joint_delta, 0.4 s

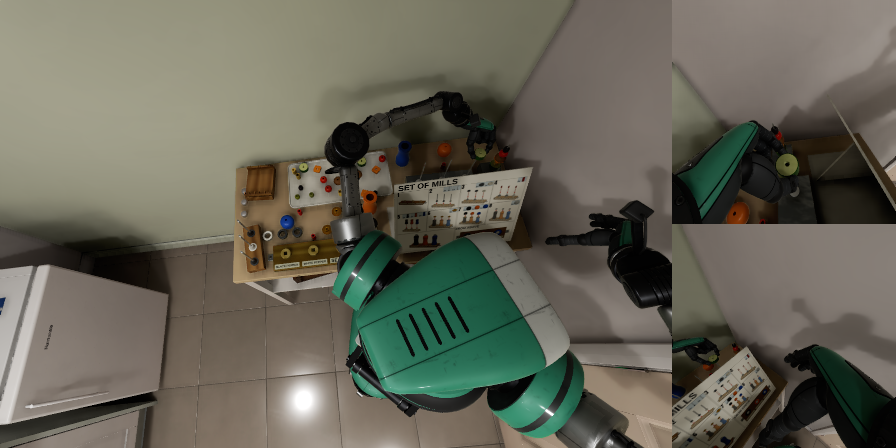R joints 23 133 38 129 130 -65 99, 328 -109 439, 16 52 -84, 87 -47 -13, 96, tips 15 -12 123, 21 106 124, 4 106 125, -13 107 122, -28 104 102. L joints -54 136 52 81 150 -47 -14, 571 142 212, -26 -38 -89, -84 55 1, 18, tips 16 -24 125, 15 -70 126, 6 -44 66, -10 -42 59, -22 -41 54. Torso joints 275. Base. Camera -104 110 1070, 24 28 -93, 59 -80 -9

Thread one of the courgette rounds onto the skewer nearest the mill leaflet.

Rt500500500 L486498500504499513492485t501493499i501507499m500500500r499500499l500500500 B500500500
